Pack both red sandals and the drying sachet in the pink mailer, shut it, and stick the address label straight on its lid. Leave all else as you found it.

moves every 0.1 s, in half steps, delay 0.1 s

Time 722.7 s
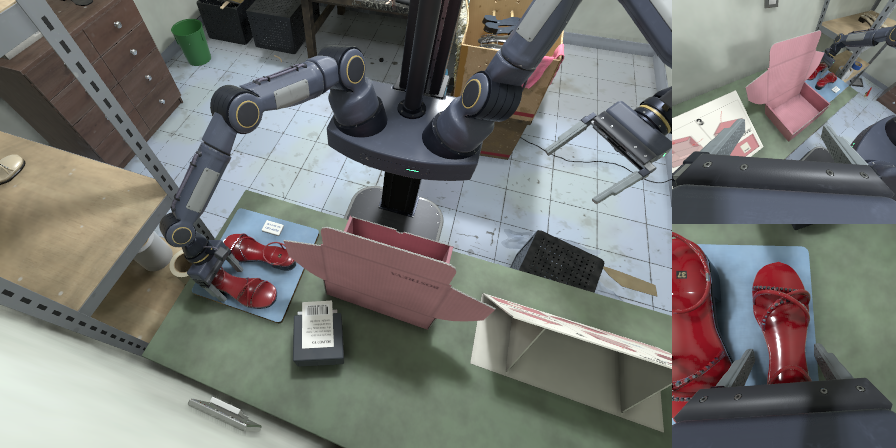C559 R418724336531592476468486406085e439631408 L602628347427561470458493590110e618567436

R499500506500500500500
R501500504
hold
R501502504500500500492
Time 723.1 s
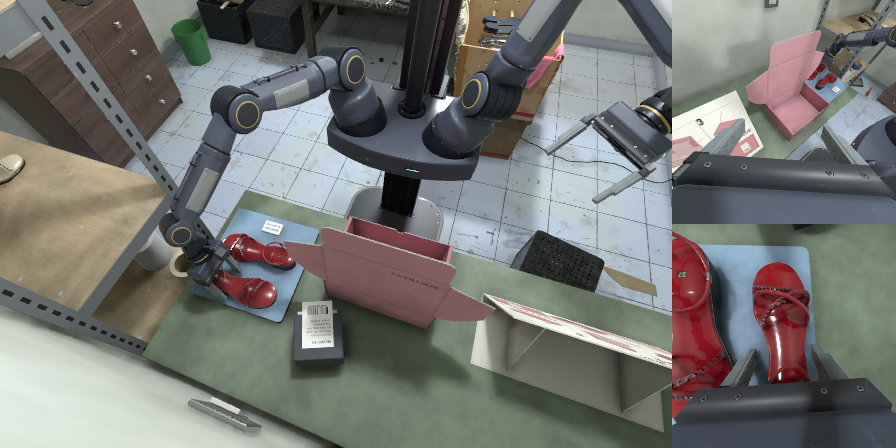C559 R418724336531592476469487406077e439631408 L602628347427561470458493590110e618567436

hold
R501502504500500500492
hold
hold
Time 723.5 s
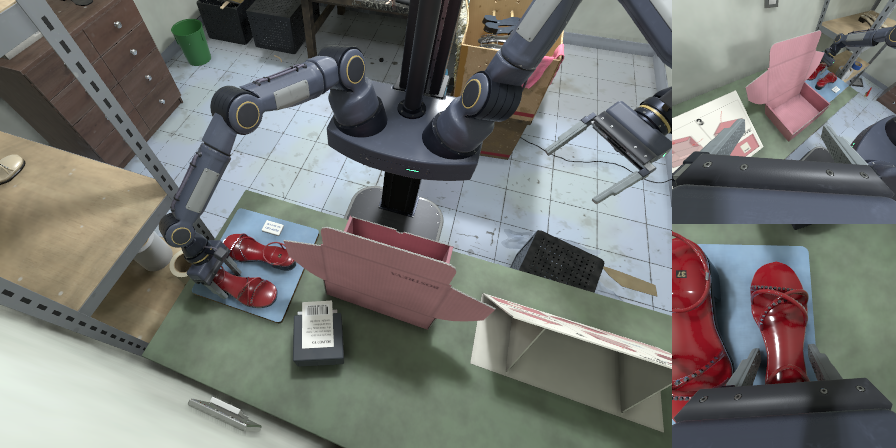C559 R418724336531592476469487406067e439631408 L602628347427561470458493590110e618567436

hold
R502500506500500500492
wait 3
R501474504
R501448504
